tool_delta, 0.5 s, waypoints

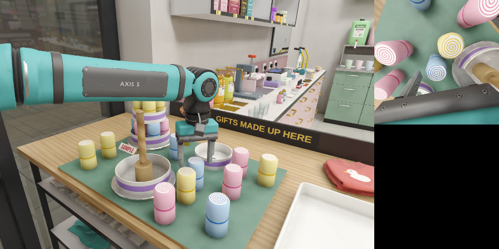R 28 340 581, -1 100 0, -97 -1 -26, 76. Camera 446, 0 36 93, 100 -1 0

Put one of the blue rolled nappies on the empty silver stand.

R500500512500500499500
